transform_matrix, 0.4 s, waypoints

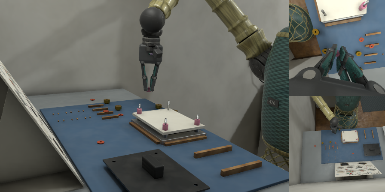R 662 -107 109, 1 -2 -100, 97 -26 1, 10. Base. Camera 990 931 342, -28 -93 -24, -96 28 3
matrix: 0.256 0.967 0.010 0.662 0.967 -0.256 -0.017 -0.107 -0.014 0.015 -1.000 0.109; gripper: 0.010
base: 0.000 0.000 0.000

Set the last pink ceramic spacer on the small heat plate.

matrix: -0.037 0.999 0.002 0.638 0.999 0.037 -0.005 -0.040 -0.005 0.002 -1.000 0.109; gripper: 0.008
